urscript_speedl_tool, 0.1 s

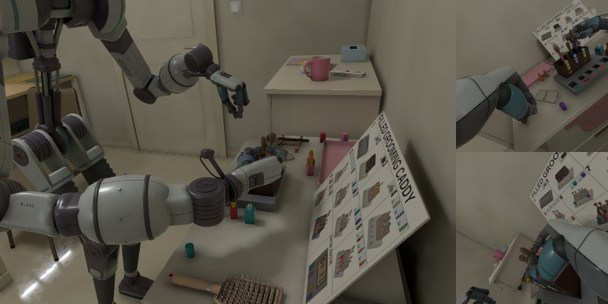R 72 370 764, 14 0 99, 99 2 -14, 0, tips 24 43 133, 27 70 135, 9 56 79. L 11 375 1095, 20 97 -11, -86 23 46, 0, tips 21 -49 153, 25 -65 155, 9 -54 86. Base. Camera 528, -3 44 90, 100 7 0

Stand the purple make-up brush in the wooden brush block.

speedl(in_tool([-0.015, 0.001, -0.001, 0.00, 0.00, 0.00]), a=5) # right
rq_move(255) # right
set_thumb([0.000, 0.000, 0.000]) # right
set_index([0.000, 0.000, 0.000]) # right
set_middle([0.000, 0.000, 0.000]) # right
speedl(in_tool([0.000, 0.000, 0.000, 0.00, 0.00, 0.00]), a=5) # left
rq_move(255) # left
set_thumb([0.000, 0.000, 0.000]) # left
set_index([0.000, 0.000, 0.000]) # left
set_middle([0.000, 0.000, 0.000]) # left
set_base([0.000, 0.000, 0.00])
